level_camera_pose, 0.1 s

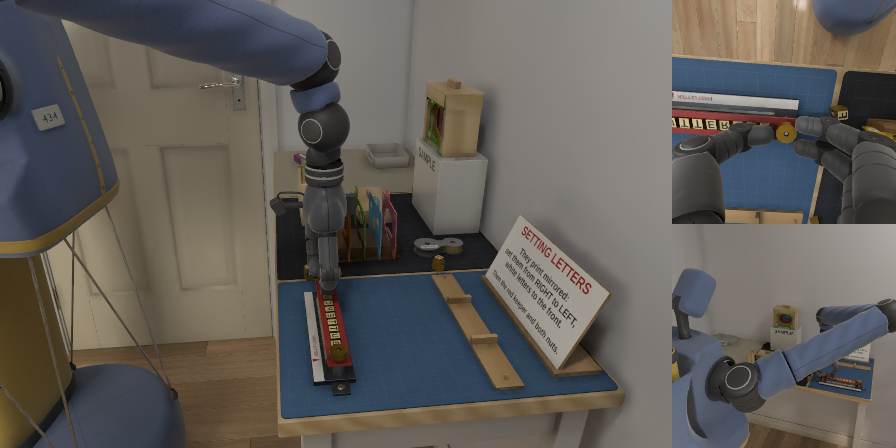R -17 440 742, 0 100 0, -13 0 99, 23, tips 0 -24 159, 15 22 160, -15 22 160. Base. Camera 481, 0 41 91, 100 0 0
R496610436500600500487500599023t500500500i500500500m500500500 B500500500

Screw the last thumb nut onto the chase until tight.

R496610435500600500447500585023t500501499i500501500
